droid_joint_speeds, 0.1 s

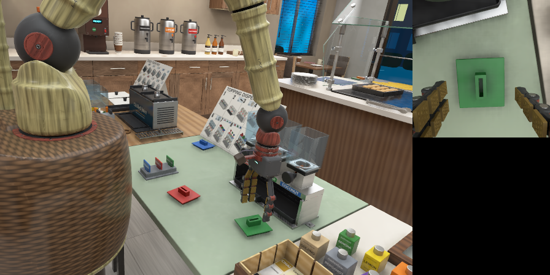R joints 36 33 37 88 0 21 -15, 468 -315 836, 0 0 -100, -36 -93 0, 90. Torso joints 333. Base. Camera -195 -728 1337, 67 65 -36, 72 -69 8

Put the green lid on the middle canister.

[0.01, 0.22, 0.04, -0.14, 0.01, -0.10, 0.00, 0.62, 0.000, 0.000, 0.000, 0.00]
